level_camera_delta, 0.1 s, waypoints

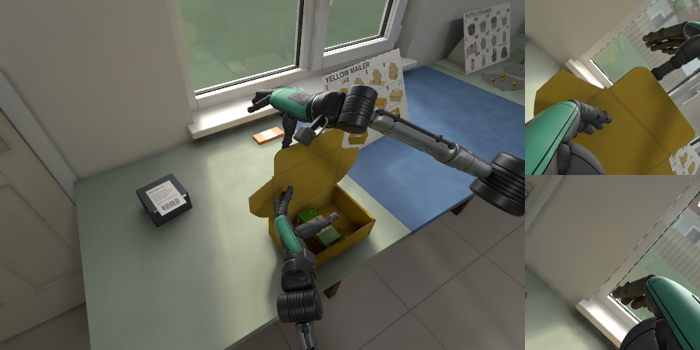R 9 362 522, -36 86 36, -62 -50 60, 96, tips 15 -13 123, 21 106 124, 4 106 125, -13 107 122, -28 105 102. L 100 483 395, 64 1 77, 77 1 -64, 96, tips 15 12 123, 21 -106 124, 4 -106 125, -13 -107 122, -28 -103 103. Base. Camera 679, -1 70 71, 100 2 0

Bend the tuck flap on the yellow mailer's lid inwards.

R526503456t500500500i500501500m500500500r500499500l500500500 L500500500499500501500t500500500i500500500m500500500l500499499 B500500500
